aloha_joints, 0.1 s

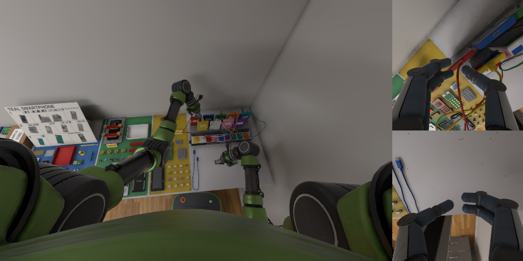R joints 1 -18 112 40 -100 85, 336 -158 104, 0 0 -100, 14 -99 0, 13, tips 0 -15 129, 12 15 130, -12 15 131. L joints -12 27 73 37 -106 68, 619 39 190, 19 -4 -98, -62 -78 -9, 16, tips 0 17 144, 12 -20 146, -12 -14 145. Torso joints 816. Base. Head 3 62. Camera 98 3 953, 47 2 -88, 5 -100 0
[-0.216, 0.480, 1.269, 0.638, -1.846, 1.194, 0.13, 0.000, 0.017, 0.144, 0.012, -0.020, 0.146, -0.012, -0.014, 0.145, 0.025, -0.316, 1.963, 0.697, -1.737, 1.487, 0.10, 0.000, -0.015, 0.129, 0.012, 0.015, 0.130, -0.012, 0.015, 0.131, 0.816, 0.000, 0.000, 0.000, 0.049, 1.080]

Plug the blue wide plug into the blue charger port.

[-0.236, 0.414, 1.498, 0.596, -1.877, 1.226, 0.22, 0.000, 0.024, 0.145, 0.012, -0.023, 0.146, -0.012, -0.023, 0.146, 0.025, -0.318, 1.965, 0.697, -1.736, 1.487, 0.10, 0.000, -0.016, 0.129, 0.012, 0.015, 0.130, -0.012, 0.014, 0.131, 0.816, 0.000, 0.000, 0.000, 0.048, 1.079]
